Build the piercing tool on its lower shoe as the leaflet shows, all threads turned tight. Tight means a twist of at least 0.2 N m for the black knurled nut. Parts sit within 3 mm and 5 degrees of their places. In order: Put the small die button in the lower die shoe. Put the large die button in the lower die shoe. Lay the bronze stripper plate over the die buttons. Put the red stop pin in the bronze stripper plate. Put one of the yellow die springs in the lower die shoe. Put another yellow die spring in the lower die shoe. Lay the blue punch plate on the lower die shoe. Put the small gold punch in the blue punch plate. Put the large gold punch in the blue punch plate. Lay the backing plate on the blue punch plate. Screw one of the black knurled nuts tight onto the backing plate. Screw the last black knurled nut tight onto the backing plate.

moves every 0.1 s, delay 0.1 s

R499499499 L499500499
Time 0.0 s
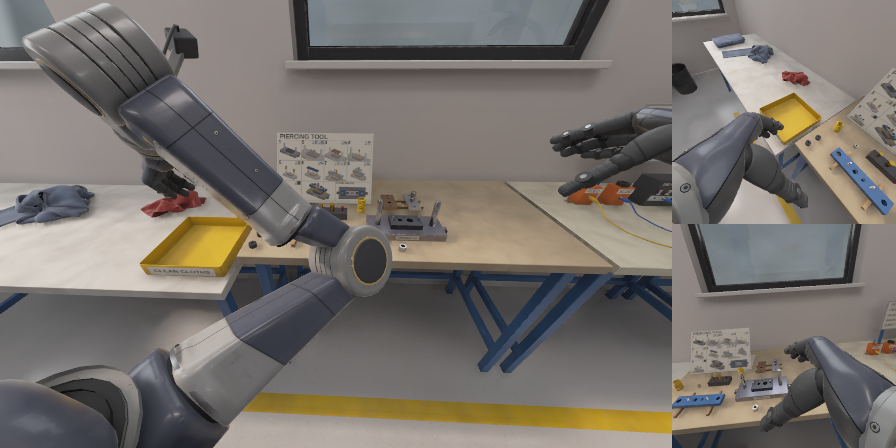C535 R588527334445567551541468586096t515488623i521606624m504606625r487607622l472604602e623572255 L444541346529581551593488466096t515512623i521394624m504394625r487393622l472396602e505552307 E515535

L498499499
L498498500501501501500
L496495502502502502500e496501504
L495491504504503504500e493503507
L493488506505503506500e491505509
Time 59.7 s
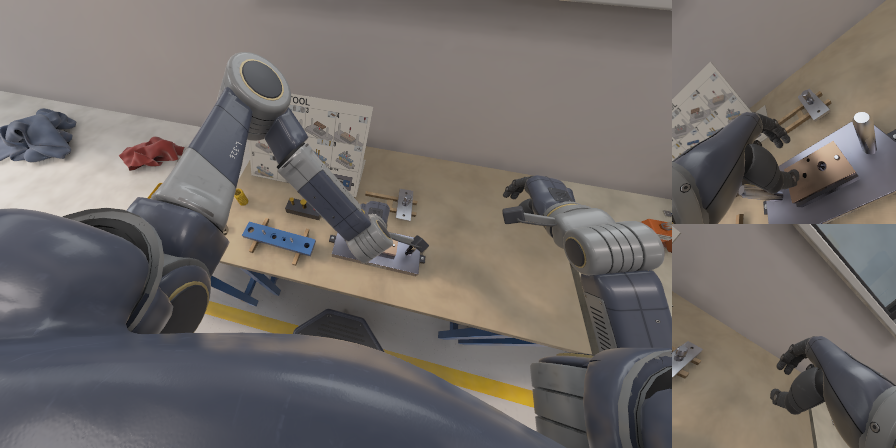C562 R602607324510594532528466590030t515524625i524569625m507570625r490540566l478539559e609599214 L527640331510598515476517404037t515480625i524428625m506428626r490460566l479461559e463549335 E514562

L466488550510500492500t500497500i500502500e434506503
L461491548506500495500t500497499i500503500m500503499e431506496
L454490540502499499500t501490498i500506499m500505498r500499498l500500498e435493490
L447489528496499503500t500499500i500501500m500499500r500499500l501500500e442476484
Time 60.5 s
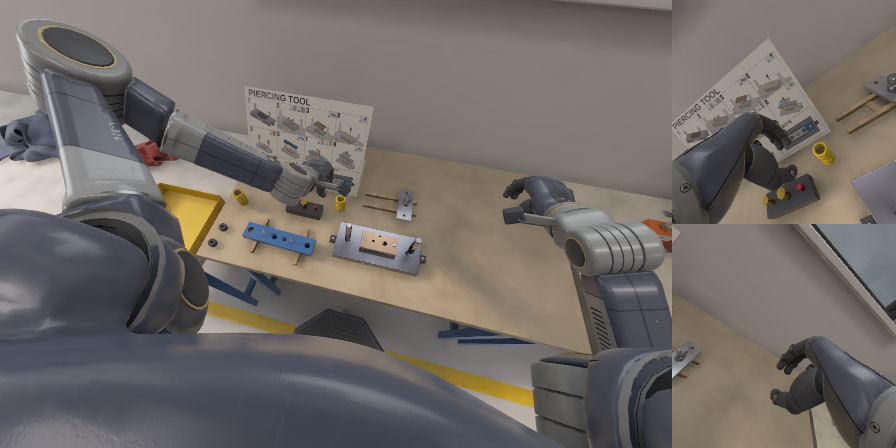C562 R602607324510594532528466590030t515524625i524569625m507570625r490540566l478539559e610599214 L488634354506599508477509403031t515476624i524430625m506430625r490459566l479461559e416537324 E514562

L481526498492500506500e488520497
L492525499495500503500e493525500
L498518499e499518502
L500511499
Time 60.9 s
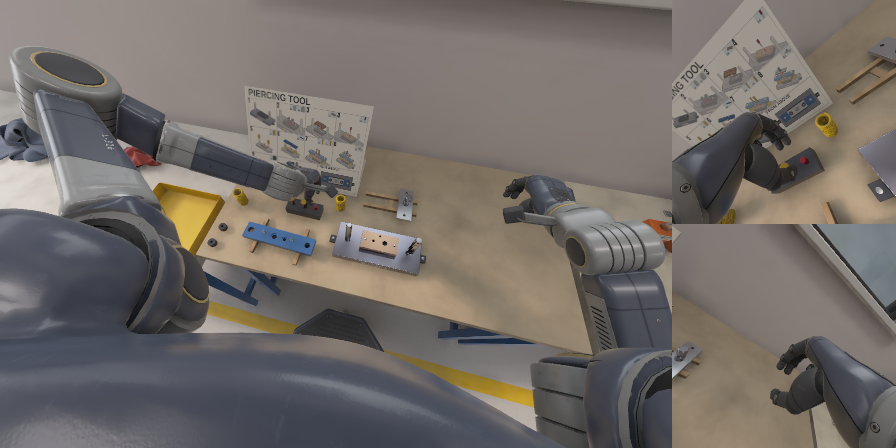C562 R602607324510594532528466590030t515524625i524569625m507570625r490540566l478539559e610599214 L482644353500600500476500403031t515476624i524430625m506430625r490459566l478461559e412546323 E514562

L500505499
hold
hold
L500501499t500498500m500501500
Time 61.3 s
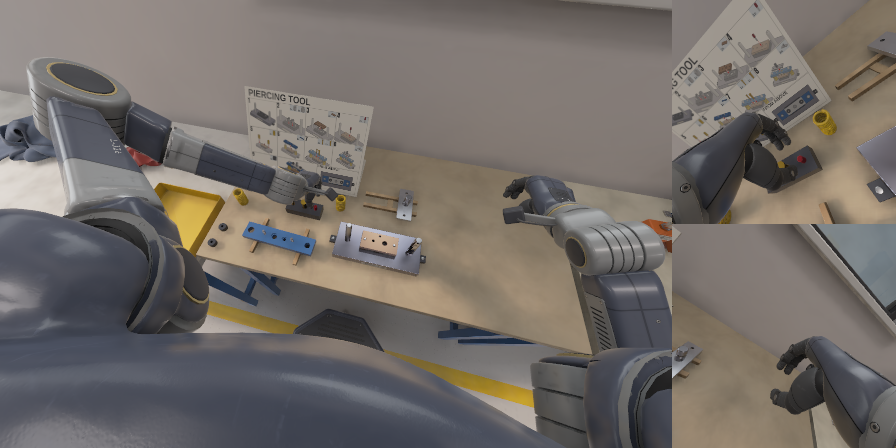C562 R602607324510594532528466590030t515524625i524569625m507570625r490540566l478539559e610599214 L482646353500600500477500403031t515476624i524430625m506430625r490459566l478461559e413547323 E514562

L501509500t500494500i500504500m500505500
L501518500500501501500e499522501
L500522499t500495500i500505500m500505500e496531497
L500522499t500496500i500505500m500505500
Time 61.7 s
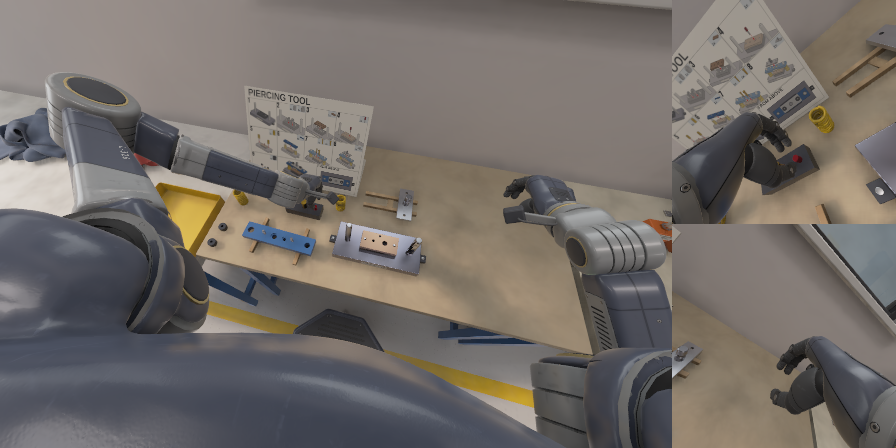C562 R602607324510594532528466590030t515524625i524569625m507570625r490540566l478539559e610599214 L483652353499600500476499403021t515470625i524434625m506435625r490459566l478461559e412555323 E514562

L500517499t500496500i500505500m500505500
L499512499t500496500i500505500m500505500
L499505499t500495500i500505500m500505500
Lt500495500i500505500m500505500
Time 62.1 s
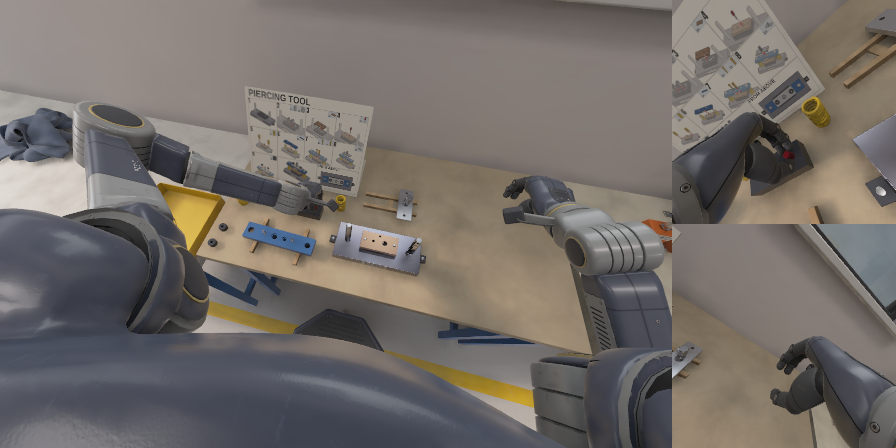C562 R602607324510594532528466590030t515524625i524569625m507570625r490540566l478539559e610599214 L483658353499600500476500403010t515466625i524440625m506441625r490459566l478461559e412562323 E514562

Lt500495500i500505500m500505500
Lt500499500i500505500m500506500
Lt500496498i499502499m500502499
Lt501491497i499503499m500502498r500500498l501500498
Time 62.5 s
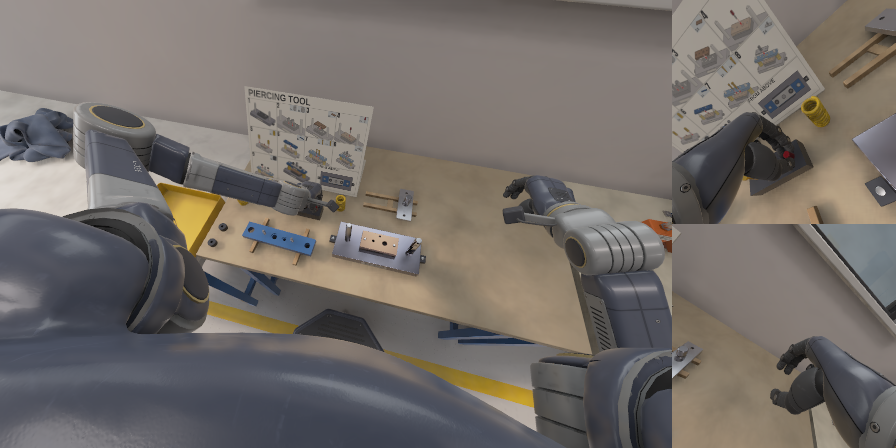C562 R602607324510594532528466590030t515524625i524569625m507570625r490540566l478539559e610599214 L483658353499600500476500403005t515465625i524444626m507445626r490459566l478461559e412562323 E514562

Lt501486495i499504498m499503497r500500497
L500500499t501488496m499504497l501500497
Lt501489496i499507497m499506497r500500497
Lt501490497m500505498r500500497l501500498
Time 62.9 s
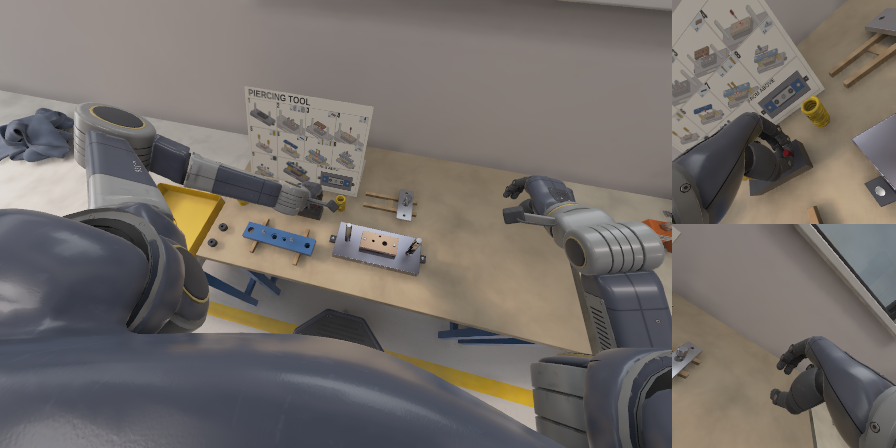C562 R602607324510594532528466590030t515524625i524569625m507570625r490540566l478539559e610599214 L483658353500600500476500403002t515461624i524443626m506446624r490460563l479461557e412562323 E514562

L499496499r500500497l500500498
L500482499501500499500t501492498i498506498m500502500r500500497l500500498
L502466497503500498500l500500498e496477499
L513458489508501495500m500502499r500499497l500499498
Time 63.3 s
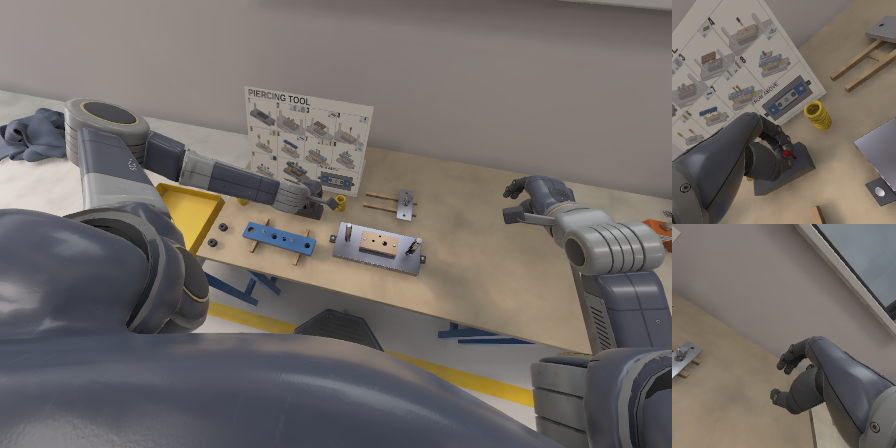C562 R602607324510594532528466590030t515524625i524569625m507570625r490540566l478539559e610599214 L483651353501600502476502403002t515461624i524443625m506446625r490460559l479461554e410557322 E514562

L526459481513502492500t502491497i498507498l500499498
L538465474515504490500t502490496m500504498e504524500
L548472469515504491500i498508497r499499498l500499499e522532511
L554478467509504495500l500499499e542530520
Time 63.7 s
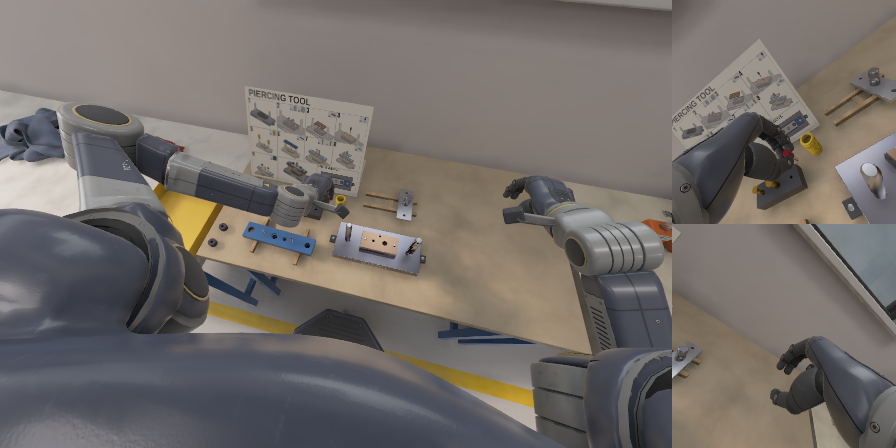C562 R602607324510594532528466590030t515524625i524569625m507570625r490540566l478539559e610599214 L499635344514597522473525407002t515461624i524442626m506446625r490459557l478459552e413564323 E514562

L557483468503505499500t501490497m500503499e556522523
L558488469495505505500e566513522
L557494470489504509500e570508517
L549504472486504510500e562509508
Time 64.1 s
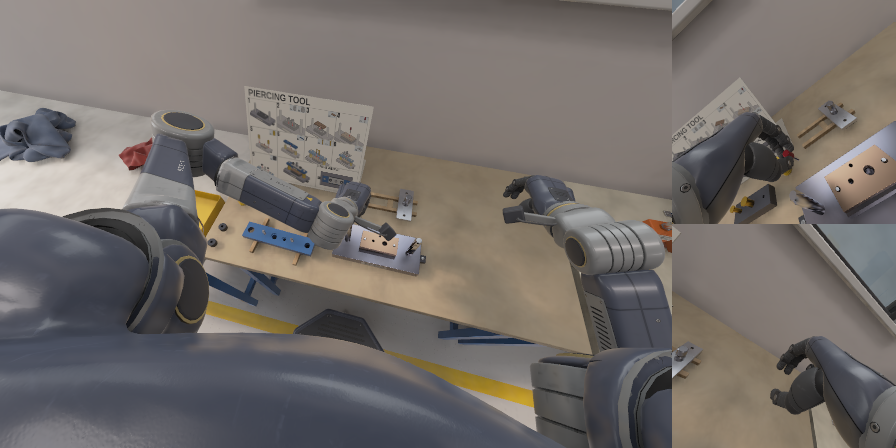C562 R602607324510594532528466590030t515524625i524569625m507570625r490540566l478539559e610599214 L524630331510598515466518408002t515461624i524443625m506446625r490458556l478459551e440570332 E514562

L537515478487503509500e547509502
L520521488492502505500e528509498
L507522496496501502500
L500516500
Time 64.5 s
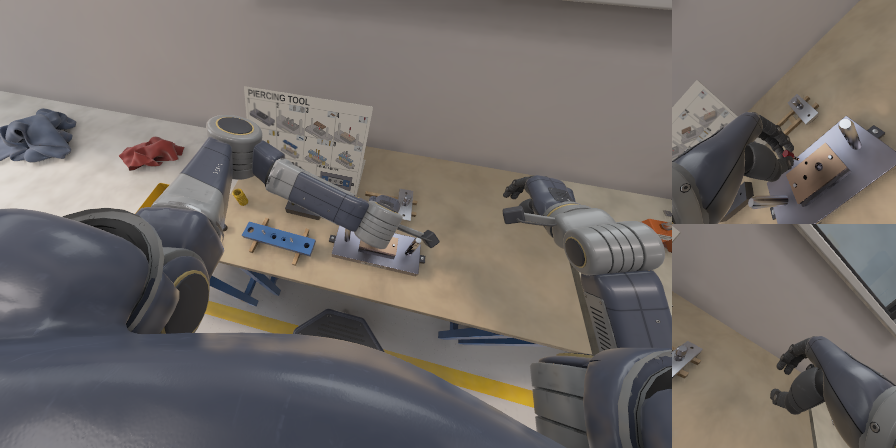C562 R602607324510594532528466590030t515524625i524569625m507570625r490540566l478539559e609599214 L534638324500600502462502408002t515461624i524443625m506446625r490458556l478459551e453574332 E514562

L498509500
hold
L499501499
hold
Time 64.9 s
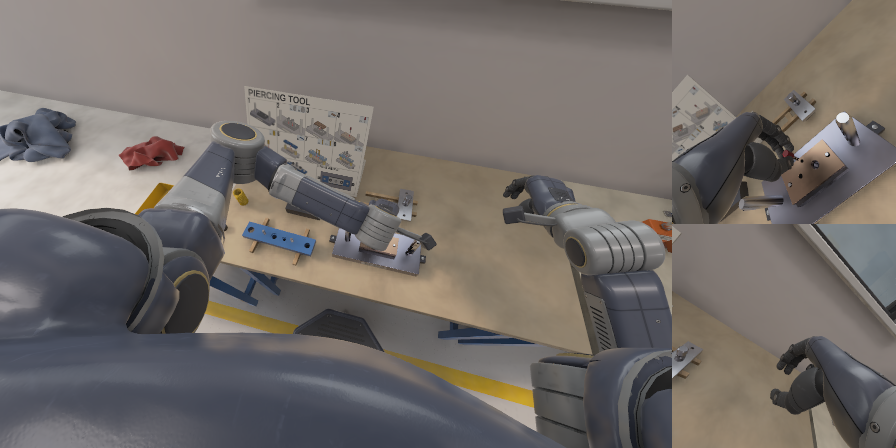C562 R602607324510594532528466590030t515524625i524569625m507570625r490540566l478539559e610599214 L534641324500600502462502408002t515461624i524443625m506446625r490458556l478459551e453576332 E514562

hold
L498502499501500499500
L498505498502500498500
L498506498
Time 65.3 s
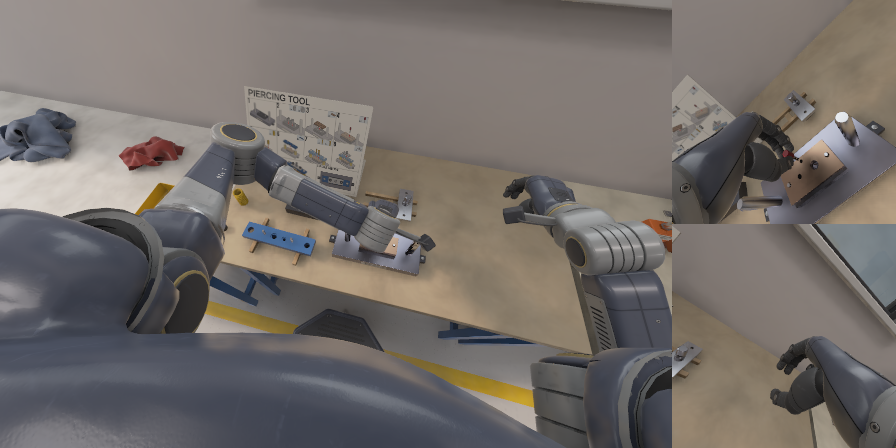C562 R602607324510594532528466590030t515524625i524569625m507570625r490540566l478539559e610599214 L534642324502600503462503408002t515461624i524443625m506446625r490458556l478459551e453577331 E514562

L498506499501500499500
L498506499501500499500
L498506499
hold
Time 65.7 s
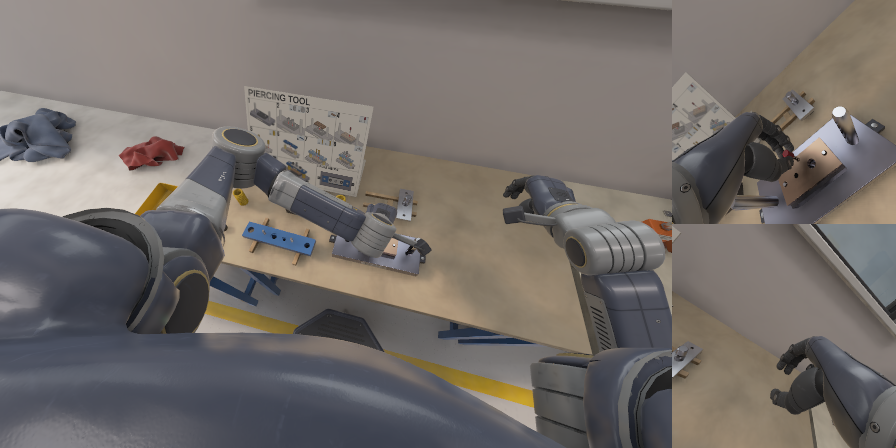C562 R602607324510594532528466590030t515524625i524569625m507570625r490540566l478539559e610599214 L534645324503600504462505408002t515461624i524443625m506446625r490458556l478459551e452579331 E514562

hold
hold
L499501500
L499503500
L499504499
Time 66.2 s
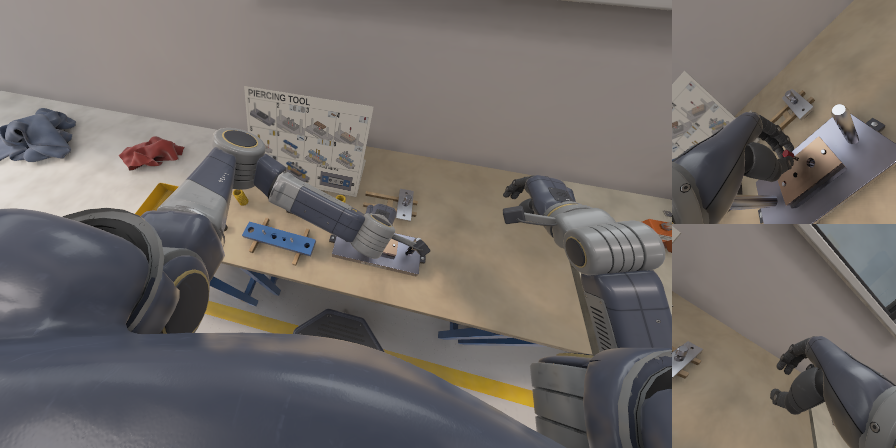C562 R602607324510594532528466590030t515524625i524569625m507570625r490540566l478539559e610599214 L534646324503600504462505408002t515461624i524443625m506446625r490458556l478459551e452579330 E514562

L499504499e502499500
L499504499
L499504499
L499504499
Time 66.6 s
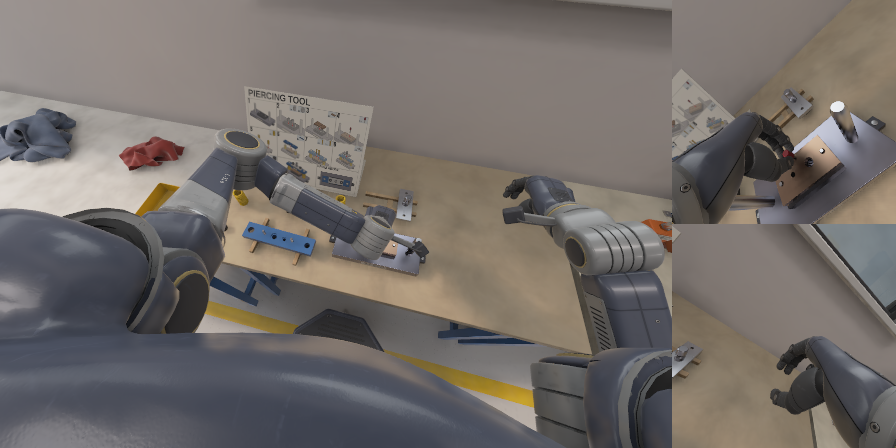C562 R602607324510594532528466590030t515524625i524569625m507570625r490540566l478539559e610599214 L534648324503600504462505408002t515461624i524443625m506446625r490458556l478459551e453580330 E514562

L499504499
L499504499
L499505499t502490497i498509497m500502499r500499500
hold
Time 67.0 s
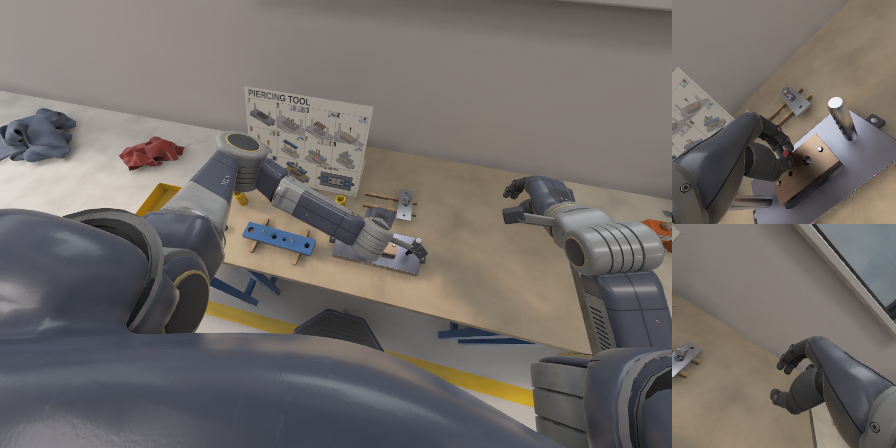C562 R602607324510594532528466590030t515524625i524569625m507570625r490540566l478539559e610599214 L534650324503600504462505408002t515461624i524443625m506446625r490458556l478459551e453581330 E514562

L499501500
hold
hold
L499500499t502494498i499506498m500501500
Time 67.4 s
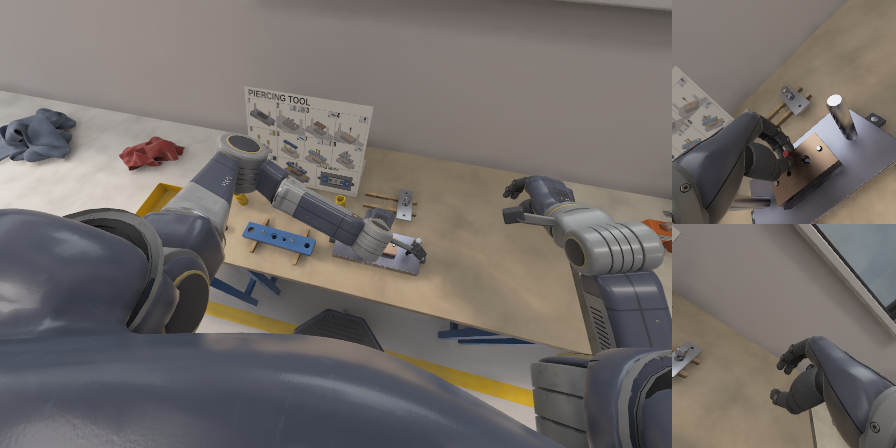C562 R602607324510594532528466590030t515524625i524569625m507570625r490540566l478539559e610599214 L534651324503600504462505408002t515462624i524443626m506446625r490457556l478459551e453581330 E514562

L499501499t501498499i500502499
Lt500501500i500499500m500499500
Lt500502500i500498500m500498500
Lt500503500i500497500m500496500
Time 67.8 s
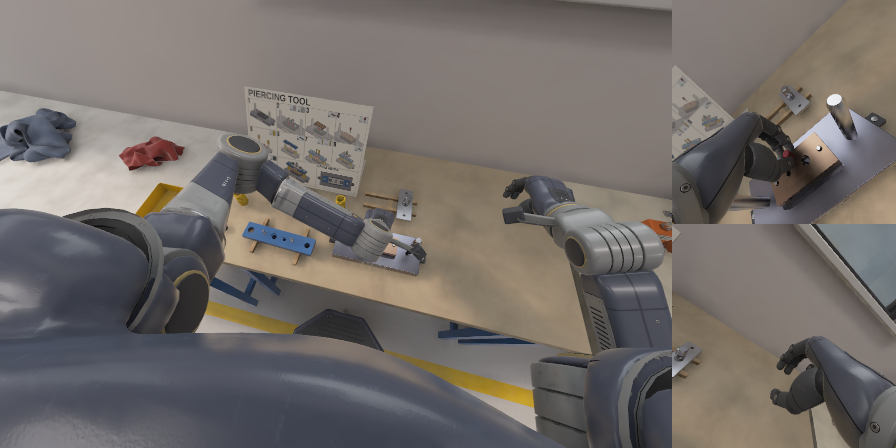C562 R602607324510594532528466590030t515524625i524569625m507570625r490540566l478539559e610599214 L534651324503600504462505408004t515463624i524442626m506446625r490457556l478459551e453581330 E514562

Lt500504500i500496500m500495500
Lt500506500i499493500m500490500r500501502l500501501
Lt500505500i499496500m500493500r500502506l501502505
Lr500500505l500501504
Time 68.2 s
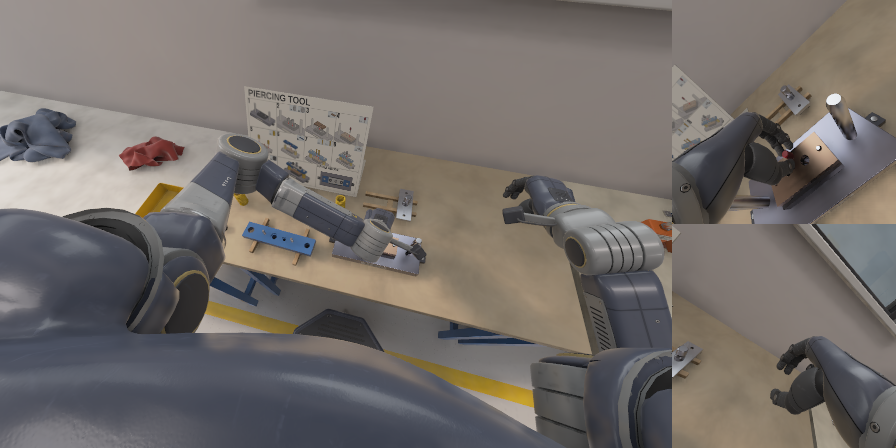C562 R602607324510594532528466590030t515524625i524569625m507570625r490540566l478539559e610599214 L534651324503600504462505408016t515468624i524436626m506438625r490458557l478459552e453581330 E514562

L498499499t500502500m501499500r500501503l500501503
L497488501501500499500t501510500i500492500m501491500r500500502l500500502
L495473503502500496500t500518500i500483500m500483500r500500502e490487505
L486465513501500493500t500516500r500500502l501500502e470480506
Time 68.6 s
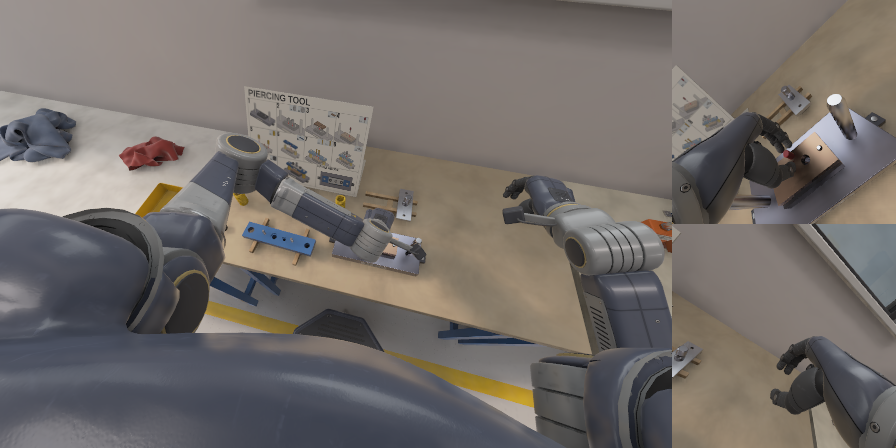C562 R602607324510594532528466590030t515524625i524569625m507570625r490540566l478539559e610599214 L533647325504600505462506408029t515475624i523431626m507431625r490459562l478461556e451579331 E514562

L474465526500501490500m500491500r500500502e446477501
L464471538497502489500r500500502l500500502e430473493
L459479545492502491500r500500502l500500502e428470485
L458488548489502492500e437468480
